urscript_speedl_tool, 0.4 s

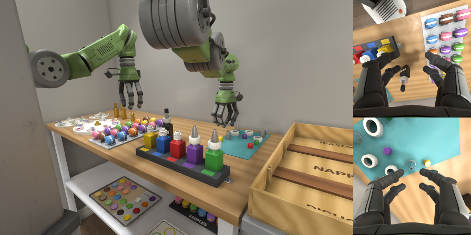R 208 237 780, 0 100 -1, -88 -1 -48, 31, tips 18 -24 147, 18 24 146, -18 24 147, -18 -24 146. L -191 125 733, 0 100 0, -58 0 81, 52, tips 19 34 146, 18 -34 146, -18 -34 146, -18 34 146. Base. Camera 1170, -1 25 97, 100 4 0

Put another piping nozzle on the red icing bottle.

speedl(in_tool([0.000, -0.001, 0.006, 0.00, 0.00, 0.00]), a=5) # right
rq_move(192) # right
set_thumb([0.000, 0.000, 0.000]) # right
set_index([0.000, 0.000, 0.000]) # right
set_middle([0.000, 0.000, 0.000]) # right
set_ring([0.000, 0.000, 0.000]) # right
speedl(in_tool([0.001, -0.001, -0.001, 0.00, 0.00, 0.00]), a=5) # left
rq_move(147) # left
set_thumb([0.000, 0.000, 0.000]) # left
set_index([0.000, 0.000, 0.000]) # left
set_middle([0.000, 0.000, 0.000]) # left
set_ring([0.000, 0.000, 0.000]) # left
set_base([0.000, 0.000, 0.000])
